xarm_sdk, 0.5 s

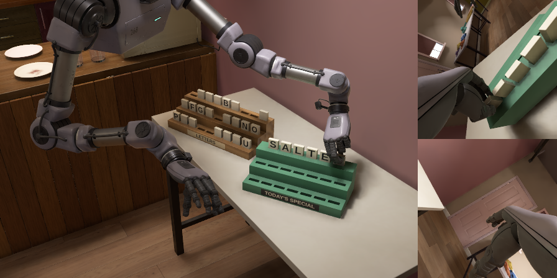R 422 -327 214, 38 -48 -79, 86 -13 49, 96, tips 15 -12 123, 26 105 124, 5 106 125, -16 106 122, -40 102 103. L 651 177 134, 36 0 -93, 9 100 4, 16, tips 15 -31 125, 22 -63 126, 5 -63 125, -12 -42 58, -27 -39 52. Base. Camera 876 -1097 965, -41 75 -52, 89 46 -4
right.set_servo_cartesian([421.7, -326.6, 213.5, 148.0, 21.3, 68.7])
right.set_gripper_position(850)
right.move_thumb(15.0, -12.1, 123.1)
right.move_index(25.9, 105.4, 124.4)
right.move_middle(5.0, 106.3, 125.3)
right.move_ring(-16.1, 106.2, 121.7)
right.move_little(-39.7, 102.0, 103.2)
left.set_servo_cartesian([651.3, 176.7, 133.6, 177.8, 20.9, 174.2])
left.set_gripper_position(145)
left.move_thumb(15.1, -31.4, 124.7)
left.move_index(21.9, -63.0, 125.6)
left.move_middle(5.0, -62.6, 125.3)
left.move_ring(-11.6, -41.9, 57.8)
left.move_little(-27.4, -38.6, 52.5)
base.move(0.0, 0.0, 0.0)

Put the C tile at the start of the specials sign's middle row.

right.set_servo_cartesian([421.9, -326.5, 213.8, 148.0, 21.3, 68.7])
right.move_thumb(15.0, -12.0, 123.1)
left.set_servo_cartesian([642.1, 180.9, 157.8, 179.1, 20.0, 178.3])
left.move_thumb(15.1, -31.2, 124.7)
left.move_index(21.6, -63.1, 125.6)
left.move_middle(5.0, -62.7, 125.3)
left.move_ring(-11.5, -40.3, 65.8)
left.move_little(-27.1, -37.8, 59.5)
